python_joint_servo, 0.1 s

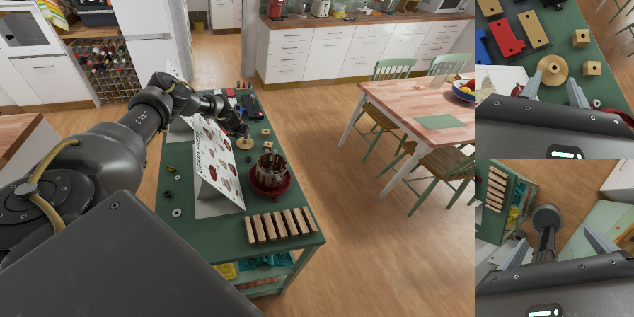R joints 136 38 -84 139 -81 49 -162, 321 -215 494, 0 0 -100, 0 -100 0, 110. L joints 81 41 -124 56 -23 -6 -54, 724 508 100, 58 12 -81, 20 -98 0, 50. Torso joints 919. Base. Head 38 46. Camera 113 51 735, 54 43 -73, 62 -78 0
right.servo_j([2.368, 0.658, -1.471, 2.435, -1.413, 0.849, -2.828])
right.gripper.move(0.110)
left.servo_j([1.421, 0.715, -2.161, 0.978, -0.404, -0.105, -0.941])
left.gripper.move(0.050)
torso.move(0.919)
base.move(0.000, 0.000, 0.000)
head.move(0.670, 0.811)

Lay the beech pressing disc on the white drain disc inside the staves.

right.servo_j([2.369, 0.656, -1.469, 2.437, -1.410, 0.851, -2.822])
left.servo_j([1.398, 0.703, -2.159, 0.949, -0.384, -0.097, -0.943])
